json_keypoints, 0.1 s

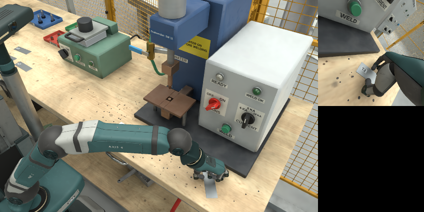R 613 379 896, -1 -1 -100, 84 55 -1, 19, tips 17 23 107, 17 69 107, 7 44 63. Camera 770 -100 1673, -44 59 -68, 80 60 -1
{"arm": {"points": [614.2, 380.1, 1016.2, 597.0, 368.6, 896.4, 629.5, 389.9, 896.0], "thumb": [17.1, 23.0, 106.8], "index": [17.1, 69.4, 107.4], "middle": [6.7, 44.3, 63.2]}}

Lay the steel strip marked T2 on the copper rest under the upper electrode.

{"arm": {"points": [614.4, 380.0, 1023.0, 603.3, 372.9, 903.1, 623.3, 386.0, 902.9], "thumb": [17.1, 32.0, 103.8], "index": [18.1, 60.4, 104.4], "middle": [6.6, 44.5, 62.9]}}
